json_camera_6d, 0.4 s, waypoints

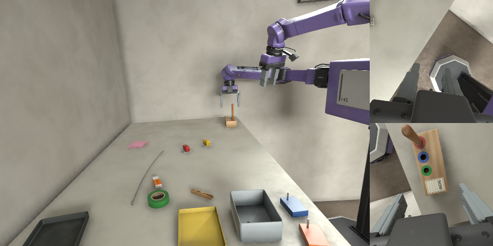R 286 -112 1337, 6 99 9, -99 4 17, 94. L 365 -178 932, -1 85 53, 92 -20 33, 41. Base. Camera 378, -8 -96 -26
{"right": {"position": [0.286, -0.112, 1.337], "rotation": [-0.161, 0.102, -0.982, -0.985, 0.044, 0.166], "gripper": 0.094}, "left": {"position": [0.365, -0.178, 0.932], "rotation": [-0.390, -0.489, 0.781, 0.921, -0.201, 0.334], "gripper": 0.041}, "base": [0.000, 0.000, 0.000]}

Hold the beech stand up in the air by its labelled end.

{"right": {"position": [0.282, -0.107, 1.341], "rotation": [-0.122, 0.097, -0.988, -0.991, 0.040, 0.126], "gripper": 0.094}, "left": {"position": [0.375, -0.179, 0.950], "rotation": [-0.160, -0.560, 0.813, 0.987, -0.109, 0.119], "gripper": 0.041}, "base": [0.000, 0.000, 0.000]}
